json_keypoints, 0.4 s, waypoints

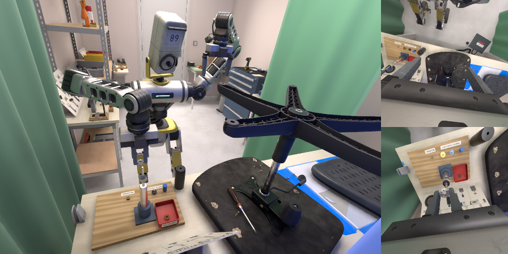R 519 -167 306, 0 0 -100, 1 100 -1, 23. L 261 211 533, 0 0 -100, 0 100 0, 110. Base. Camera 1002 -207 707, -80 35 -49, 35 93 9
{"right": {"points": [519.8, -166.6, 425.7, 519.2, -188.6, 305.8, 519.6, -145.9, 305.6]}, "left": {"points": [261.2, 211.1, 653.1, 261.2, 276.1, 533.1, 261.2, 146.1, 533.1]}, "base": [0.0, 0.0, 0.000]}

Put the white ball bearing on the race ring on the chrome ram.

{"right": {"points": [521.5, -162.0, 415.5, 521.6, -172.3, 295.5, 521.8, -152.3, 295.4]}, "left": {"points": [261.1, 210.9, 653.1, 261.1, 275.9, 533.1, 261.1, 145.9, 533.2]}, "base": [-0.2, 0.0, 0.000]}
